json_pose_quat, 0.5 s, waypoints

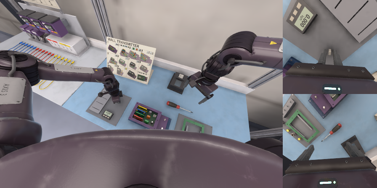R 385 -289 233, 0 0 -100, 87 50 0, 110. L 438 177 29, 0 0 -100, 98 22 0, 22. Base. Head 0 60. Camera 122 -1 692, 49 0 -87, 0 -100 0
{"right": {"position": [0.385, -0.289, 0.233], "rotation": [0.000, -0.502, -0.865, 0.001], "gripper": 0.110}, "left": {"position": [0.438, 0.177, 0.029], "rotation": [0.000, -0.624, -0.781, 0.000], "gripper": 0.022}, "base": [0.000, 0.000, 0.000], "head": [0.001, 1.051]}

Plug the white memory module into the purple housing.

{"right": {"position": [0.385, -0.288, 0.233]}, "left": {"rotation": [-0.001, -0.624, -0.781, -0.001], "gripper": 0.000}}
